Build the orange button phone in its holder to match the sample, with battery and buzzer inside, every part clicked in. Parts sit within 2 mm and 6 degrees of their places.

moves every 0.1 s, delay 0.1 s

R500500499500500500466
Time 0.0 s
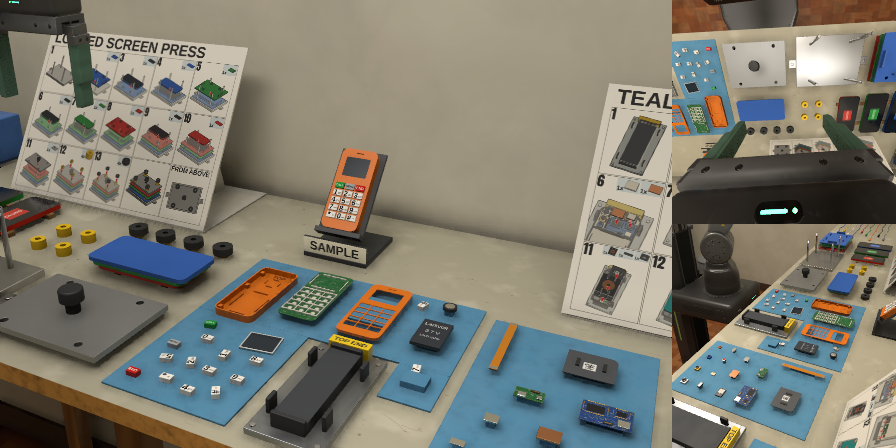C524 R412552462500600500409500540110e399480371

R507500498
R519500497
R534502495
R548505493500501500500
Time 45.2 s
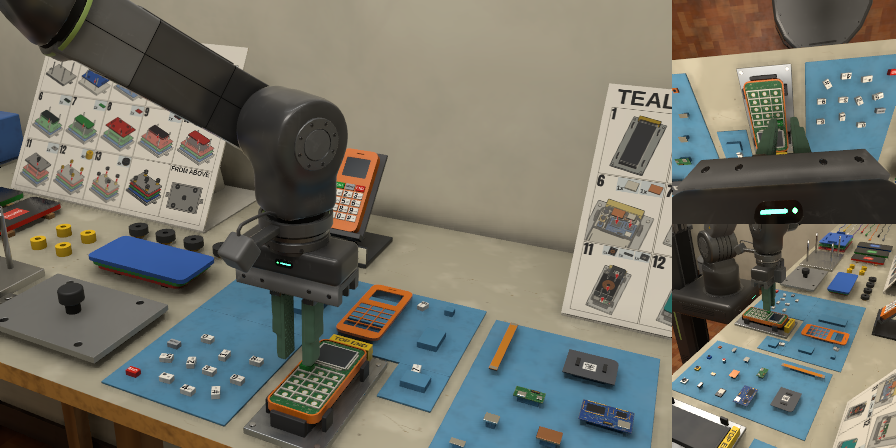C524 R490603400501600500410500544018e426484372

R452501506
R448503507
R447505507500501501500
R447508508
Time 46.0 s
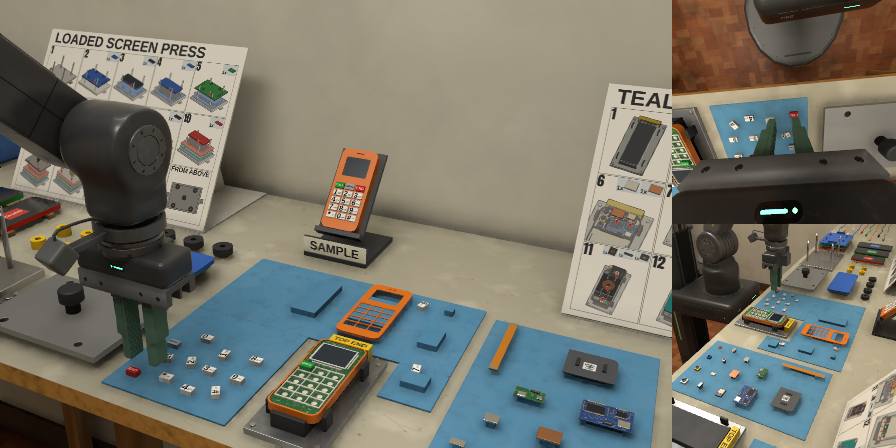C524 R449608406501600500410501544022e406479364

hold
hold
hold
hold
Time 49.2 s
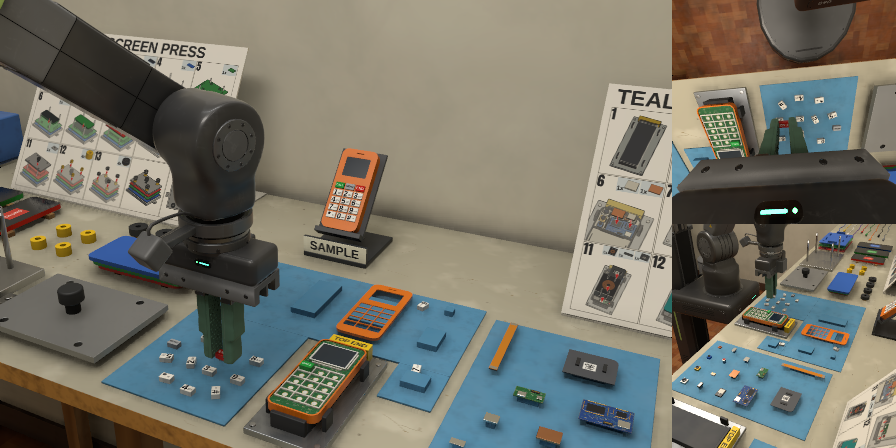C524 R474604401499600501410499544013e415481368

R548495491
R547496491
R538501492500499499500
R528505494
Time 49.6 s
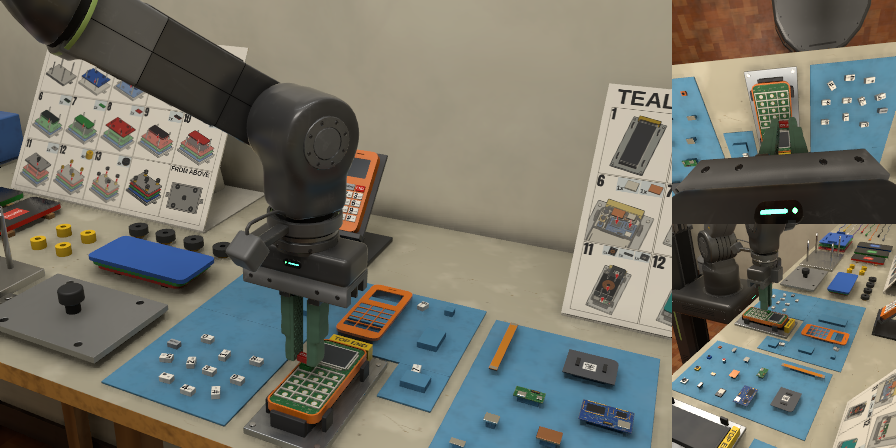C524 R495602397499600500410499544013e427484371

R515504497
hold
hold
hold
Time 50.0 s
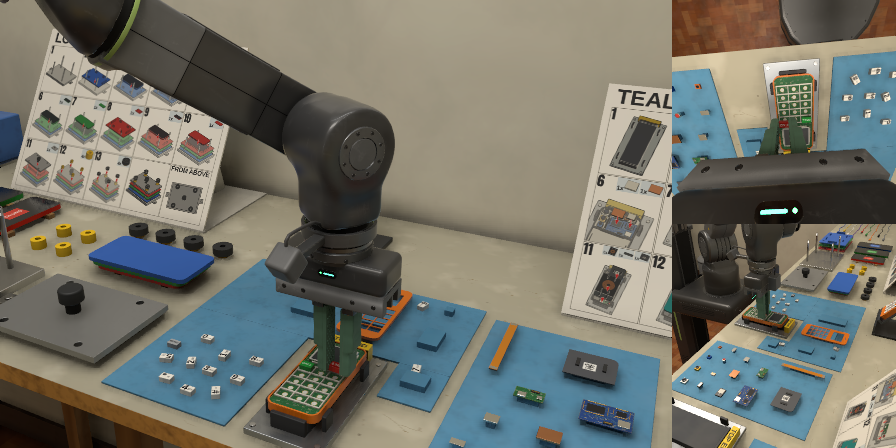C524 R501604396500600500410500544013e433486373

hold
hold
hold
R498499500
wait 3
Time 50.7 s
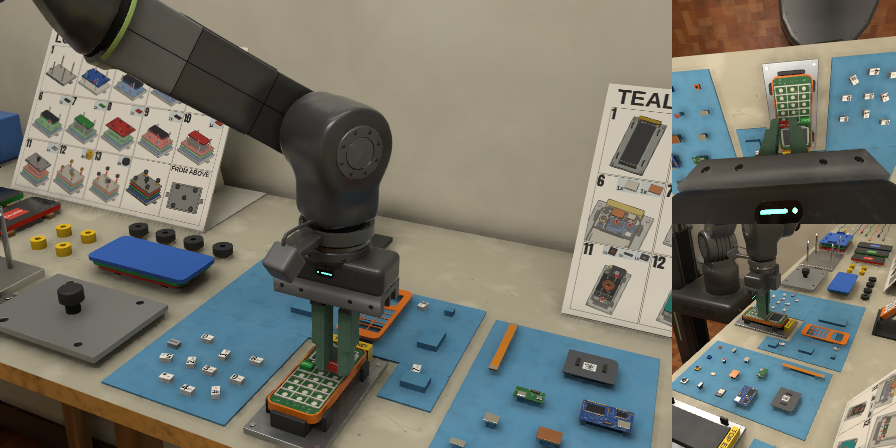C524 R500604396500600500410500544013e433486373

hold
R499501499
R499506499
R499511500
R499508500
hold
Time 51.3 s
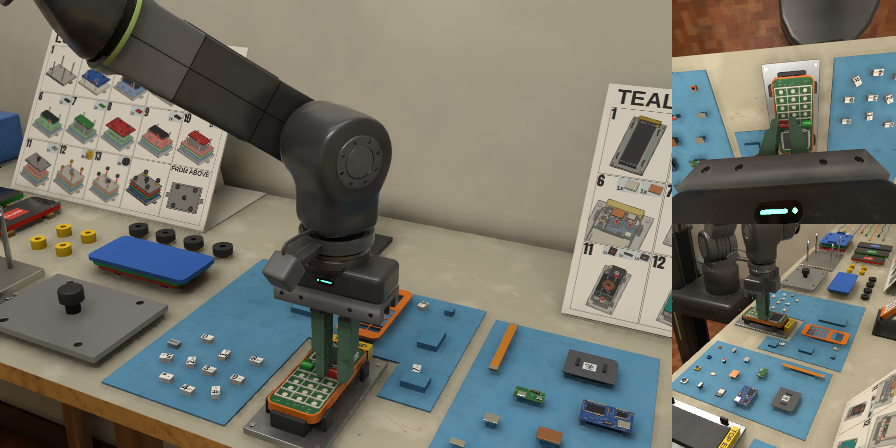C524 R501606396500600500410500544013e434486374

R498504500
hold
R498504500500501500514
R498503500
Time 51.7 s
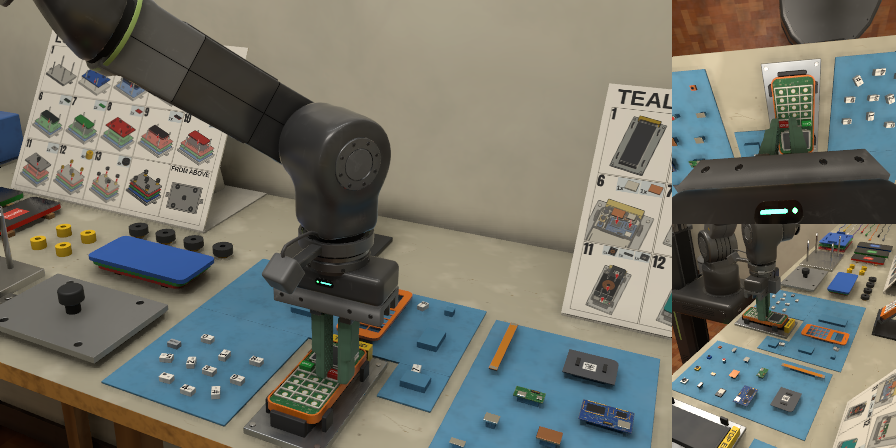C524 R501606396500600500410500544013e434486374

R498501500499500501505
hold
R498501500500500500500
hold
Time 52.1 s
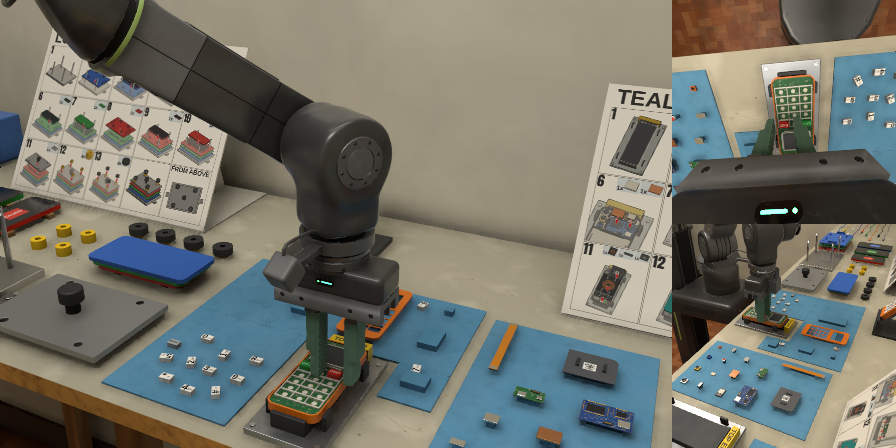C524 R500606396500600500410500544027e434487374

hold
hold
R500500500
R500495500
R498489501
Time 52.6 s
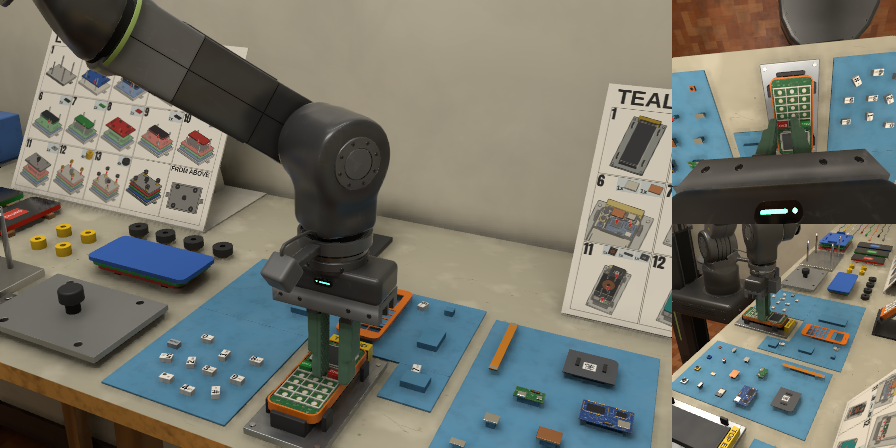C524 R500606396500600500410500544018e434486374

R489489506500499500500
R478494512500498500503
R466499520500498500500
R457503525500497500500
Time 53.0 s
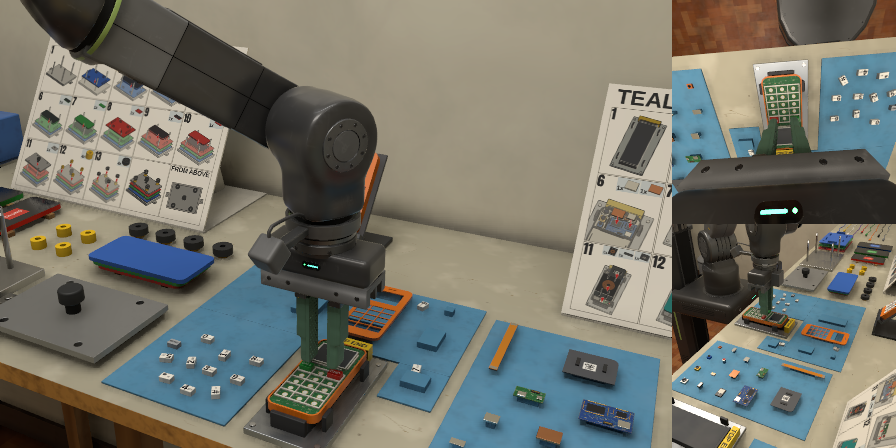C524 R496603399500600500410500543018e429485373

R454509527500496500500
R456513526501496500496
R463513521501497500500
R472510516500498500500
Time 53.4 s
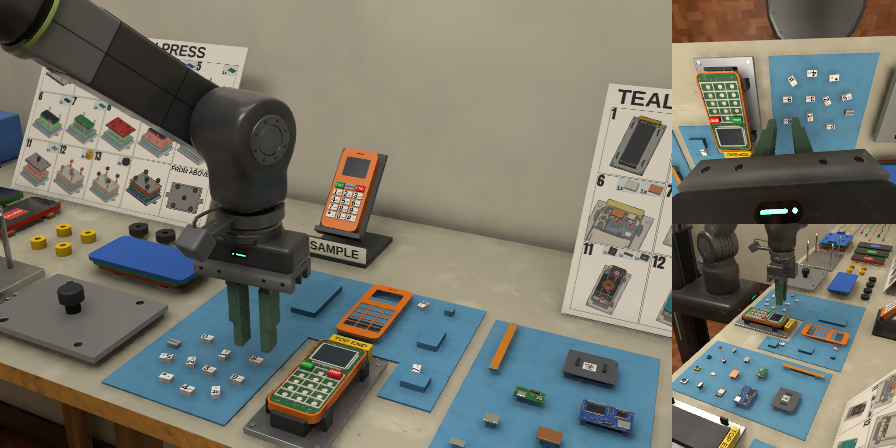C524 R477606410500600500407501538021e421483375

R485505509
hold
R499500499501500501500
hold
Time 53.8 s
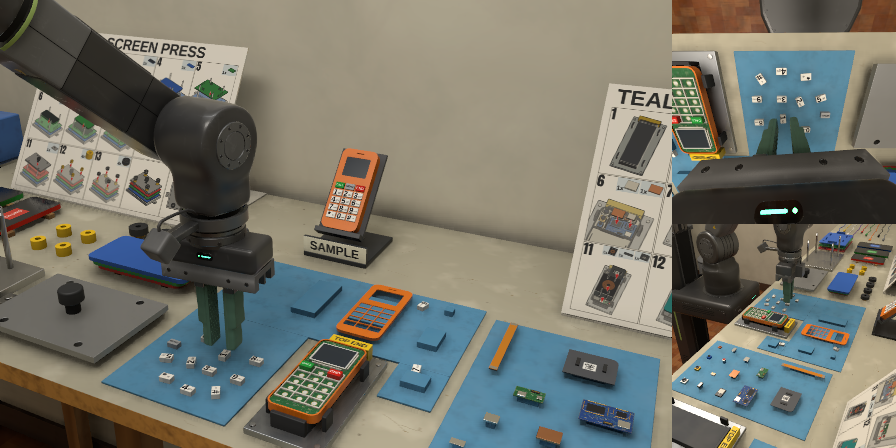C524 R470609415501600500407501536017e419483377

hold
hold
R500506499
R500511499500499500500
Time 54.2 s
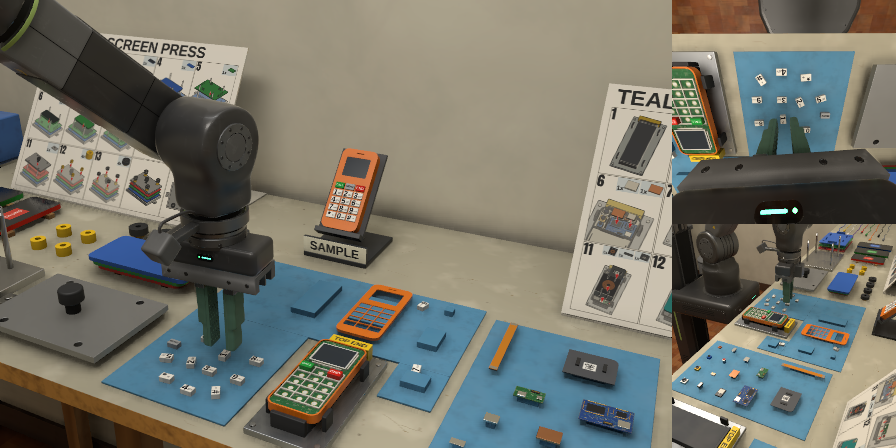C524 R470609415500600500407500536017e419483376

R500508500
R500503500500500500491
hold
hold
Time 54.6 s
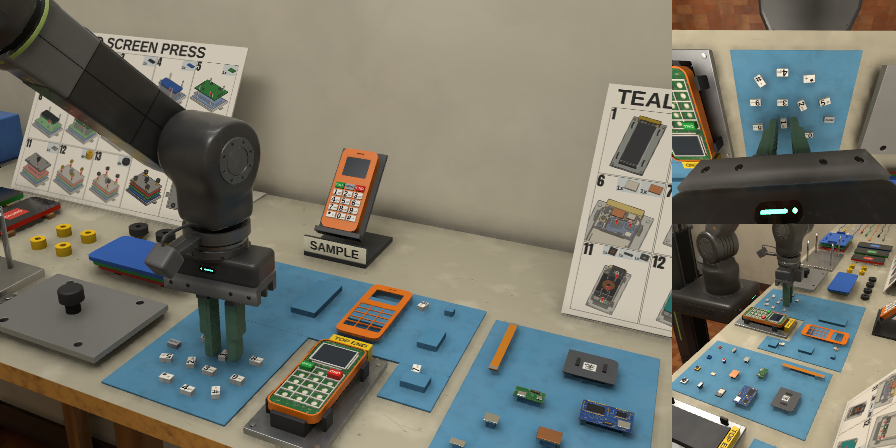C524 R470612415500600500407500536017e421484379

hold
hold
hold
R499498500500500500497
R499494500
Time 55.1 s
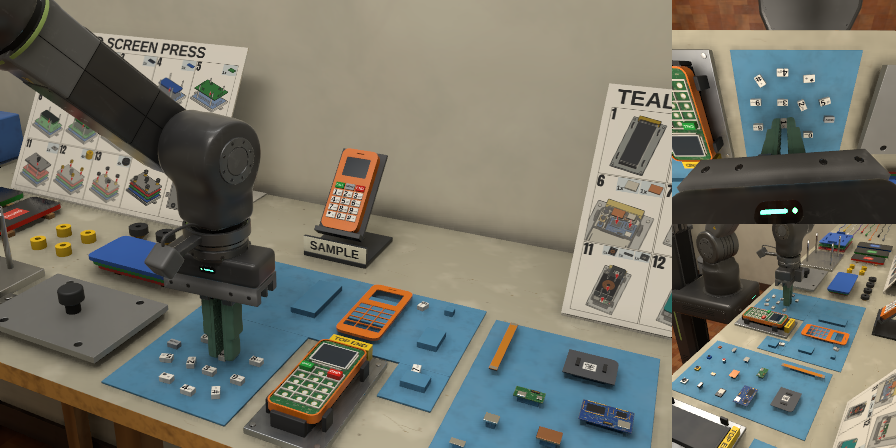C524 R470612415500600500407500536008e421484379

R500491499500501500500
R504491496500510500500
R509493492500520500500
R514492488500531500500
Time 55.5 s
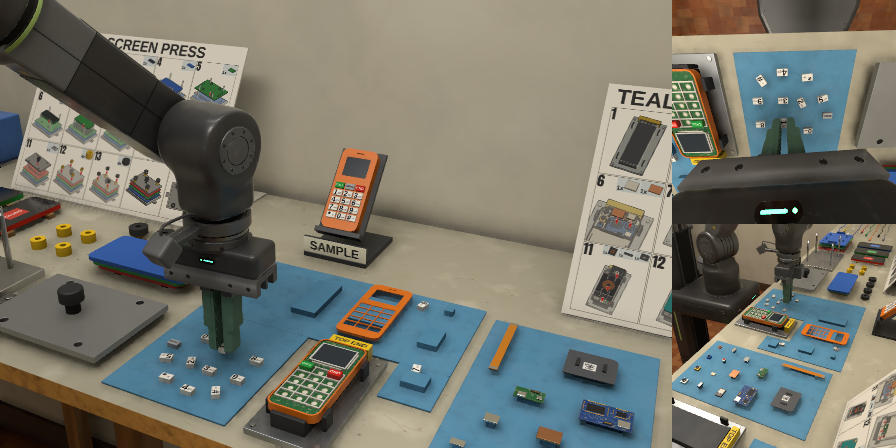C524 R471609414500600500409500542008e419483377

R518491485500539500500
R520491484500542500500
R519491484499542500500
R519491485499543499500
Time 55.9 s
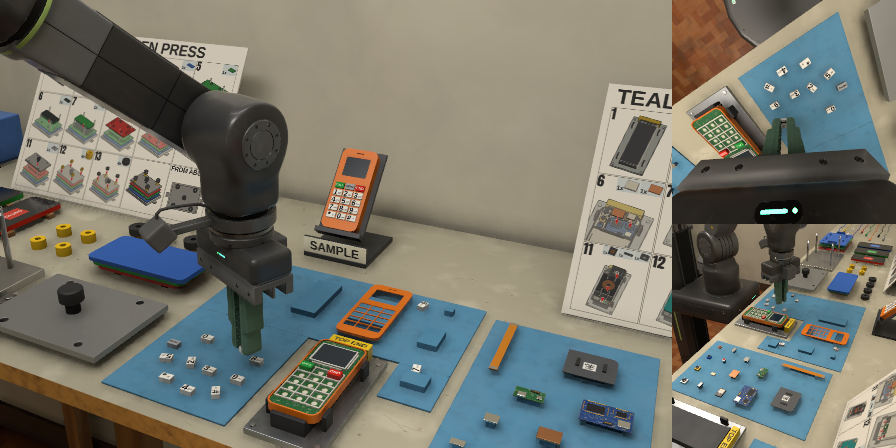C524 R478606408500600500444499583008e421483374

R519492485500543499500
R519494484500542500500
R519496485500541500500
R515499488500534500500
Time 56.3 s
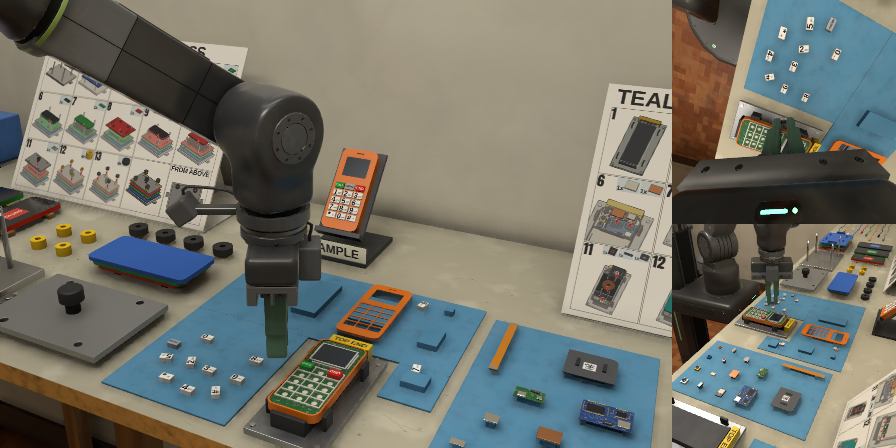C524 R487602401500600500506500600008e424483371

R511500491500525500500
R505501494500514500500
R501500498
hold
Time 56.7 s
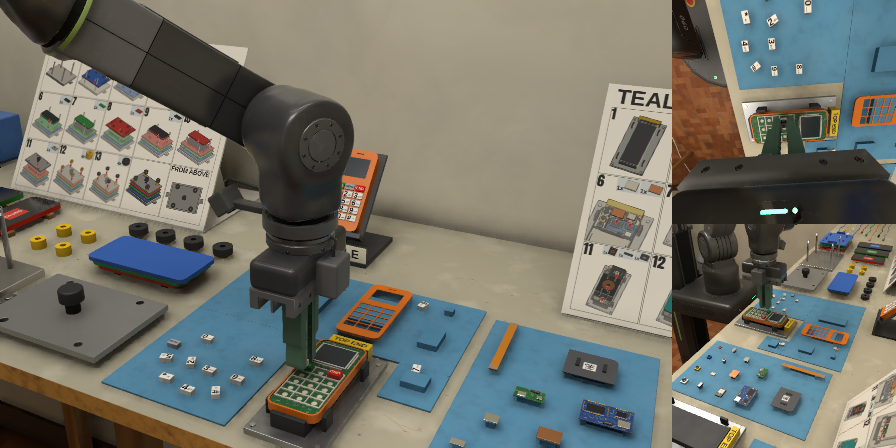C524 R492603397499600500544500590008e427484371

hold
R500501500499500499500
R500503499
R499505499
